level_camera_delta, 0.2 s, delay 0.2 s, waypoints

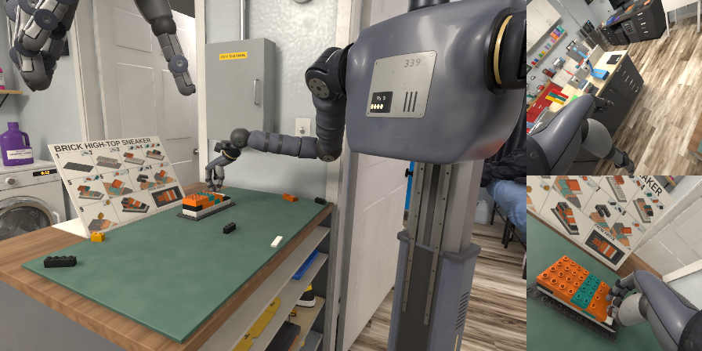R -176 287 1095, 0 100 -1, -86 1 51, 4, tips 14 37 124, 25 55 125, 6 56 125, -10 40 61, -22 40 55. L -127 -26 276, 0 100 0, 84 0 55, 96, tips 15 12 123, 21 -106 124, 4 -106 125, -13 -107 122, -28 -104 102. Base. Camera 371, 0 21 98, 100 -2 0

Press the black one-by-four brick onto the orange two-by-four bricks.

R500480499501500500549t500475500i500527501m500523500r500500503l500500503 L501500499500500500500 B500500500
